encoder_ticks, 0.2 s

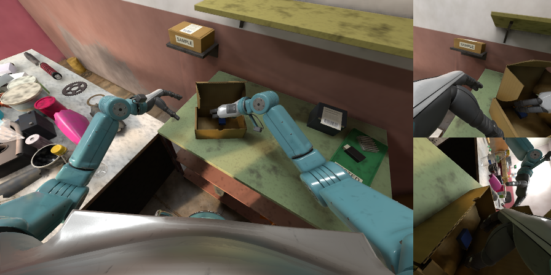R joints 43 15 -36 87 51 -62 -70, 575 -45 858, 54 4 -84, -6 100 1, 71, tips 15 4 125, 21 89 125, 4 90 126. L joints 25 30 -14 107 54 -54 44, 547 152 931, 10 -78 -62, -99 -11 -2, 96, tips 15 12 123, 21 -101 126, 4 -106 125. Torso joints 297. Base. Head 4 57. Camera 142 5 1339, 54 4 -84, 7 -100 0
2537,2223,1633,3042,2630,1341,1249,71,15,4,125,21,89,125,4,90,126,2327,2393,1884,3260,2667,1430,2551,96,15,12,123,21,-101,126,4,-106,125,297,0,0,2048,2094,2699

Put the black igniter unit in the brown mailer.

2503,2249,1664,3156,2566,1308,1387,71,15,4,125,21,89,125,4,90,125,2327,2393,1884,3260,2667,1430,2552,96,15,12,123,21,-106,124,4,-106,125,297,0,0,2048,2093,2699
